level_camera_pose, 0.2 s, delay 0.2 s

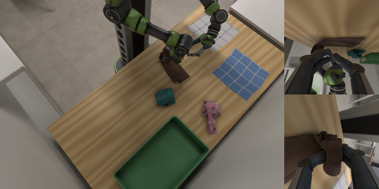R 156 911 590, -31 73 61, -33 -68 65, 3, tips 0 -9 143, 12 12 146, -12 12 146. L 282 884 573, -73 62 -29, 36 -1 -93, 4, tips 0 11 146, 12 -10 147, -12 -10 147. Base. Camera 1750, 1 94 33, 100 -1 0
R539728397469573561467432565003t500500500i500500500m500500500 L570721393427562471536499407004t500500500i500500500m500500500 B500500500

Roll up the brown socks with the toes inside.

R540727394454551573473414544000t500519490i500483492m500483493 Lt500501500
